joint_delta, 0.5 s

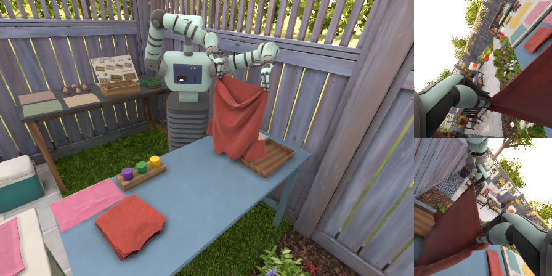R joints 154 21 -100 95 116 -65 107, 369 185 479, 17 5 -98, 93 34 17, 0, tips 14 42 104, 18 47 107, 3 37 104. L joints 105 98 -84 102 102 -56 25, 546 394 479, 34 17 -93, -90 34 -27, 0, tips 12 -37 105, 18 -43 106, 4 -41 106. Torso joints 288. Base. Camera 1464 92 775, -85 4 -53, 2 100 4

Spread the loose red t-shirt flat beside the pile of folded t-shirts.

R442519446560374564544500t503527486i498478489m501494496 L447421484485386566580500t505468484i497521490m500511494 B500500500
